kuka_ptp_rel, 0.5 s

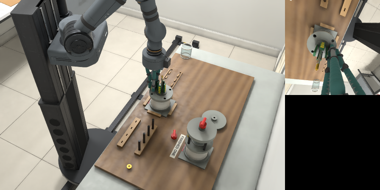R joints 67 -86 38 128 -9 17 68, 401 -50 128, 0 -2 -100, -75 -66 1, 14. Torso joints 907. Base. Camera 482 -1013 1070, -9 69 -72, 99 13 0

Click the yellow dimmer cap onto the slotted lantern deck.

PTP_REL {A1 -0.15, A2 0.14, A3 -1.38, A4 0.37, A5 -0.01, A6 1.11, A7 -0.56}
GRIP(7.4)
SET_torso({t1 0.9})
